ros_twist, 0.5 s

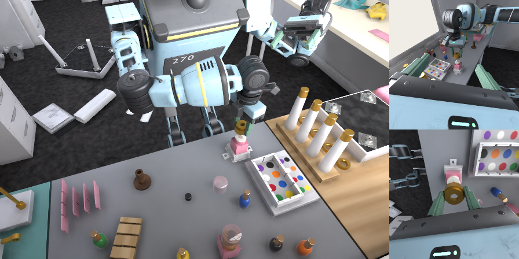R 508 14 151, 0 -1 -100, 98 21 0, 45. L 376 236 325, 52 -81 -27, -84 -42 -34, 110. Base. Camera 951 -308 737, -62 22 -75, 35 94 -2

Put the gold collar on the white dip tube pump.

right_twist: {linear: {x: -0.003, y: 0.006, z: -0.001}, angular: {x: 0.00, y: 0.01, z: 1.80}}
right_gripper: {position: 0.035}
left_twist: {linear: {x: 0.000, y: 0.000, z: 0.000}, angular: {x: 0.00, y: 0.00, z: 0.00}}
left_gripper: {position: 0.110}
cmd_vel: {linear: {x: 0.000, y: 0.000}, angular: {z: 0.000}}
